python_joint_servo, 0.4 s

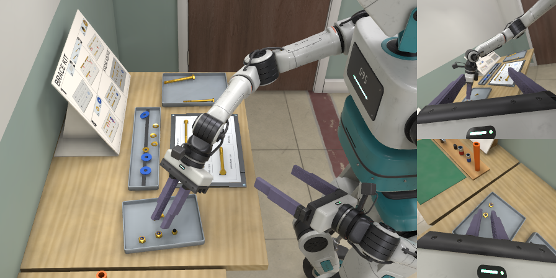R joints 73 -3 -79 57 -126 57 25, 638 136 59, 47 36 -81, 61 -79 0, 26. L joints -27 24 27 141 100 -57 109, 364 163 214, 60 -80 -7, -77 -55 -33, 128. Torso joints 333. Camera 619 926 1017, -9 -75 -66, -100 10 2
right.servo_j([1.272, -0.057, -1.374, 1.000, -2.191, 0.997, 0.440])
right.gripper.move(0.026)
left.servo_j([-0.473, 0.422, 0.468, 2.469, 1.754, -0.998, 1.910])
left.gripper.move(0.128)
torso.move(0.333)

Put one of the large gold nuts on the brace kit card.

right.servo_j([1.232, -0.121, -1.387, 0.852, -2.182, 0.910, 0.362])
